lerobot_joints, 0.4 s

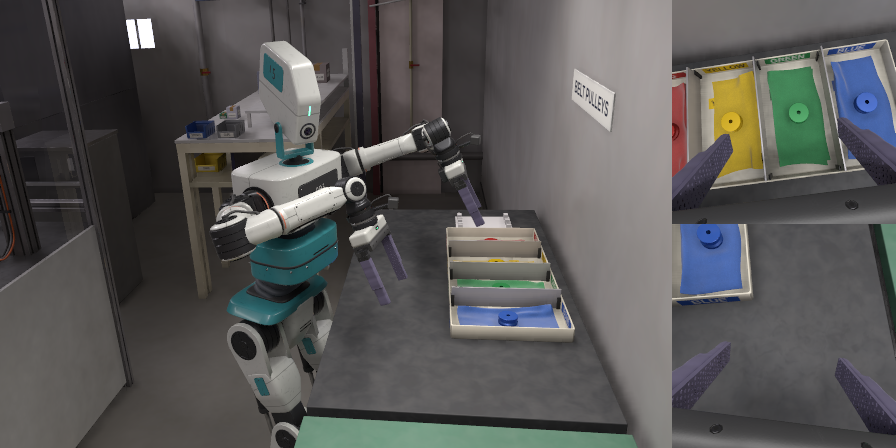R joints 107 54 -89 118 -93 85 55, 481 -203 166, 38 6 -92, 16 -99 0, 128. L joints 109 31 -84 93 -99 103 82, 554 176 241, 40 17 -90, 39 -92 0, 128. Torso joints 373. Base. Camera 1093 -1391 844, -51 78 -36, 85 53 -5
{"right_j1.pos": 106.9, "right_j2.pos": 53.9, "right_j3.pos": -88.8, "right_j4.pos": 117.8, "right_j5.pos": -93.1, "right_j6.pos": 85.4, "right_j7.pos": 55.4, "right_grip.pos": 100, "left_j1.pos": 109.2, "left_j2.pos": 31.0, "left_j3.pos": -83.8, "left_j4.pos": 92.5, "left_j5.pos": -99.0, "left_j6.pos": 102.5, "left_j7.pos": 81.5, "left_grip.pos": 100, "t1.pos": 372.6, "forward.pos": 0.0, "left.pos": 0.0, "turn_left.pos": 0.0}

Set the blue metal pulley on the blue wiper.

{"done": true}
